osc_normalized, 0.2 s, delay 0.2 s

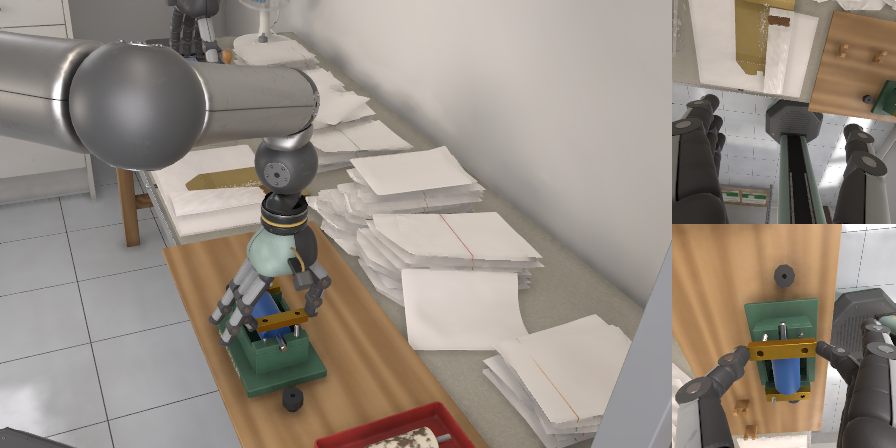R 488 -345 121, -1 0 -100, -100 7 1, 69, tips 0 -46 145, 23 84 143, 0 40 147, -23 85 142. L 544 133 320, 0 0 -100, 0 -100 0, 126, tips 0 76 145, 23 -74 147, 0 -74 147, -23 -74 147. Base. Camera 174 -1005 726, 43 73 -53, 88 -48 6

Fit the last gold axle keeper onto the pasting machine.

[-0.001, -0.003, -0.024, 0.000, 0.000, 0.000, 0.14, 0.000, 0.000, 0.000, 0.000, 0.000, 0.000, 0.000, 0.000, 0.000, 0.000, 0.000, 0.000, 0.000, 0.000, 0.000, 0.000, 0.000, 0.000, -1.00, 0.000, 0.000, 0.000, 0.000, 0.000, 0.000, 0.000, 0.000, 0.000, 0.000, 0.000, 0.000, 0.000, 0.000, 0.000]
